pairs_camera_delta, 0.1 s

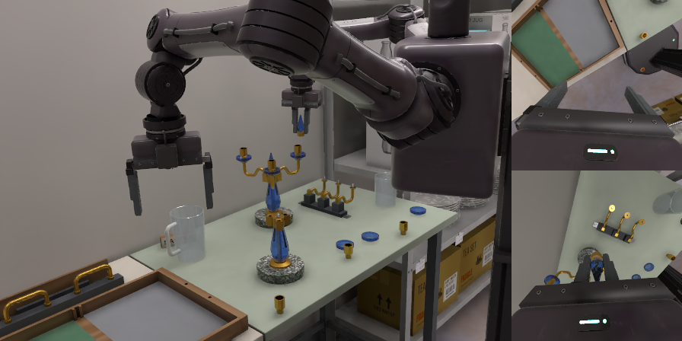R 138 -127 1610, 1 94 34, 94 10 -32, 22. L -140 57 898, 6 95 30, 99 -9 10, 110. Base. Camera 638, -6 -95 -30

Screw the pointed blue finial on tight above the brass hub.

R: position x=-12 y=+12 z=-45 rotation rx=-0.4 ry=-13.3 rz=-5.9 grip=-5 | L: position x=+0 y=+0 z=+1
